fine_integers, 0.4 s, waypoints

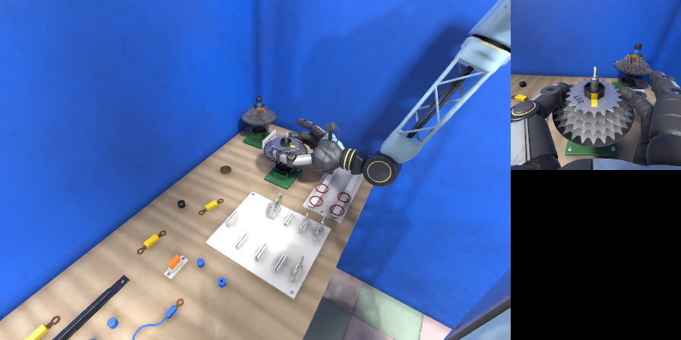R 694 -142 128, 91 39 -12, 40 -92 0, 84, tips 0 -58 176, 30 95 176, 0 50 178, -30 98 176. Camera 184 282 597, 64 -39 -66, -53 -85 -1
69399,-14182,12839,-21282,-4398,-18792,8422,0,-5770,17616,3034,9522,17645,0,4982,17814,-3034,9758,17555

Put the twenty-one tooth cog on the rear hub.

69410,-14176,12850,-21283,-4399,-18792,8764,0,-5967,17607,3034,9512,17653,0,5234,17819,-3034,9722,17573
